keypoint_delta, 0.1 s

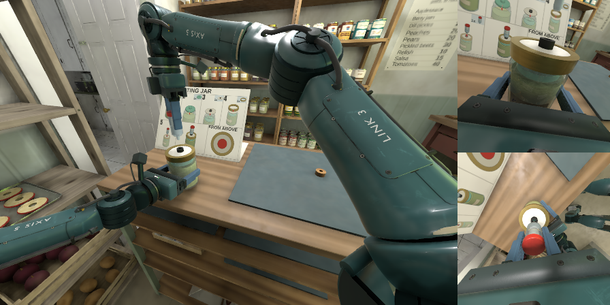R -147 133 405, -1 100 0, 56 1 -83, 34. L -145 290 408, 41 15 90, 91 0 -42, 87. Base. Head -24 29. Camera 344, 0 49 87, 100 0 0

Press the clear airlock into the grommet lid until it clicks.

R500501500506500492494500508 L500500500491501504509499496 B500500500 E501500
